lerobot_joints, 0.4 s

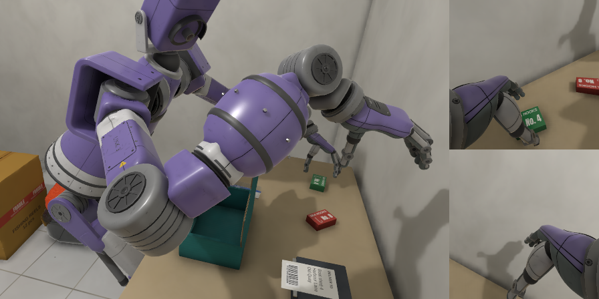R joints 102 61 -39 110 66 -75 44, 581 -241 362, 29 26 -92, 95 0 31, 96, tips 15 -12 123, 21 106 124, 4 106 125, -13 107 122. L joints 67 51 -36 93 64 -53 20, 595 233 62, 1 -32 -95, -98 16 -7, 85, tips 15 3 124, 21 -96 125, 4 -97 125, -13 -97 122. Torso joints 368. Base. Camera 377 -751 591, -12 89 -45, 98 18 8
{"right_j1.pos": 102.2, "right_j2.pos": 60.9, "right_j3.pos": -39.2, "right_j4.pos": 110.4, "right_j5.pos": 66.0, "right_j6.pos": -75.0, "right_j7.pos": 44.1, "right_grip.pos": 100, "right_thumb_x.pos": 15.0, "right_thumb_y.pos": -12.1, "right_thumb_z.pos": 123.1, "right_index_x.pos": 21.1, "right_index_y.pos": 105.7, "right_index_z.pos": 124.2, "right_middle_x.pos": 4.0, "right_middle_y.pos": 106.4, "right_middle_z.pos": 125.3, "right_ring_x.pos": -12.5, "right_ring_y.pos": 106.7, "right_ring_z.pos": 121.6, "left_j1.pos": 66.9, "left_j2.pos": 50.7, "left_j3.pos": -36.4, "left_j4.pos": 92.8, "left_j5.pos": 64.0, "left_j6.pos": -53.3, "left_j7.pos": 19.7, "left_grip.pos": 89, "left_thumb_x.pos": 15.2, "left_thumb_y.pos": 3.4, "left_thumb_z.pos": 124.2, "left_index_x.pos": 20.9, "left_index_y.pos": -96.2, "left_index_z.pos": 125.2, "left_middle_x.pos": 3.8, "left_middle_y.pos": -97.0, "left_middle_z.pos": 124.8, "left_ring_x.pos": -12.6, "left_ring_y.pos": -96.9, "left_ring_z.pos": 121.9, "t1.pos": 368.0, "forward.pos": 0.0, "left.pos": 0.0, "turn_left.pos": 0.0}

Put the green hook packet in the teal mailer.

{"right_j1.pos": 102.2, "right_j2.pos": 60.9, "right_j3.pos": -39.2, "right_j4.pos": 110.4, "right_j5.pos": 66.0, "right_j6.pos": -75.0, "right_j7.pos": 44.1, "right_grip.pos": 100, "right_thumb_x.pos": 14.9, "right_thumb_y.pos": -12.0, "right_thumb_z.pos": 123.1, "right_index_x.pos": 21.1, "right_index_y.pos": 105.6, "right_index_z.pos": 124.2, "right_middle_x.pos": 3.9, "right_middle_y.pos": 106.3, "right_middle_z.pos": 125.3, "right_ring_x.pos": -12.6, "right_ring_y.pos": 106.7, "right_ring_z.pos": 121.6, "left_j1.pos": 65.1, "left_j2.pos": 49.9, "left_j3.pos": -36.7, "left_j4.pos": 91.6, "left_j5.pos": 62.7, "left_j6.pos": -51.0, "left_j7.pos": 19.5, "left_grip.pos": 77, "left_thumb_x.pos": 15.2, "left_thumb_y.pos": -2.1, "left_thumb_z.pos": 124.2, "left_index_x.pos": 20.9, "left_index_y.pos": -90.3, "left_index_z.pos": 125.3, "left_middle_x.pos": 3.8, "left_middle_y.pos": -91.5, "left_middle_z.pos": 124.8, "left_ring_x.pos": -12.6, "left_ring_y.pos": -93.0, "left_ring_z.pos": 121.9, "t1.pos": 368.0, "forward.pos": -0.2, "left.pos": -0.1, "turn_left.pos": 0.0}
